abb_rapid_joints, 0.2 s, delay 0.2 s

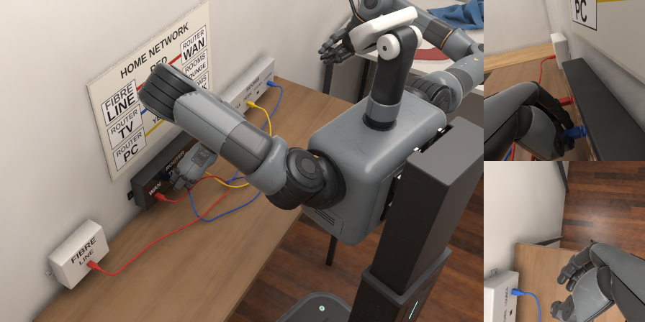R joints -12 83 18 96 -75 80 -75, 486 -384 172, 35 82 -46, 0 -49 -87, 25, tips 17 26 123, 25 68 125, 6 67 124, -13 40 67. L joints 117 51 -129 113 -92 85 14, 453 237 69, 40 17 -90, 37 -93 -1, 6, tips 14 -34 123, 24 -56 125, 6 -56 124, -14 -43 57. Torso joints 676. Base. Camera -341 750 1077, 51 -48 -71, -68 -73 0
T_ROB_R: MoveAbsJ [-12.4,82.6,18.3,95.8,-75.0,80.3,-74.8], vmax, fine, tool0;
T_ROB_R: g_MoveTo 25.3;
T_ROB_R: Set_thumb [16.9,25.7,123.4];
T_ROB_R: Set_index [25.4,67.9,124.7];
T_ROB_R: Set_middle [5.6,67.2,124.4];
T_ROB_R: Set_ring [-13.1,40.4,66.6];
T_ROB_L: MoveAbsJ [116.8,51.3,-129.0,113.4,-92.1,84.8,14.1], vmax, fine, tool0;
T_ROB_L: g_MoveTo 6.0;
T_ROB_L: Set_thumb [14.5,-33.6,122.8];
T_ROB_L: Set_index [24.3,-56.3,124.6];
T_ROB_L: Set_middle [5.6,-55.8,124.2];
T_ROB_L: Set_ring [-13.5,-42.6,56.5];
Set_torso [676.2];
Set_base [0.0,0.0,0.0];

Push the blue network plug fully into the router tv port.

T_ROB_R: MoveAbsJ [-11.2,83.1,16.8,95.4,-74.8,80.1,-74.6], vmax, fine, tool0;
T_ROB_R: g_MoveTo 25.7;
T_ROB_R: Set_thumb [16.7,25.3,123.2];
T_ROB_R: Set_index [25.2,68.0,124.2];
T_ROB_R: Set_middle [5.6,67.1,124.4];
T_ROB_R: Set_ring [-13.4,40.0,65.8];
T_ROB_L: MoveAbsJ [116.1,51.2,-129.1,111.6,-92.8,84.1,13.0], vmax, fine, tool0;
T_ROB_L: g_MoveTo 0.0;
T_ROB_L: Set_thumb [21.0,-67.3,107.0];
T_ROB_L: Set_index [23.3,-38.3,116.6];
T_ROB_L: Set_middle [5.6,-39.6,115.8];
T_ROB_L: Set_ring [-13.4,-42.1,56.4];
Set_base [0.1,0.0,0.0];
